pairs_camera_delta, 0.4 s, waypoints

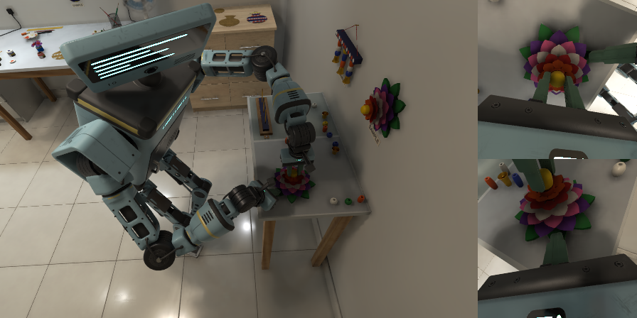R 146 129 984, 65 0 76, 61 60 -52, 0. L 211 50 969, 6 62 78, -99 11 -1, 26. Base. Camera 881, -5 -62 -78

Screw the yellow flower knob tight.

R: position x=+0 y=+4 z=+4 rotation rx=-0.4 ry=-0.5 rz=+0.5 | L: position x=+1 y=+0 z=+0 rotation rx=+2.7 ry=+32.2 rz=+40.9 grip=-5 | base forward=+0 left=+0 turn_left=+0.0
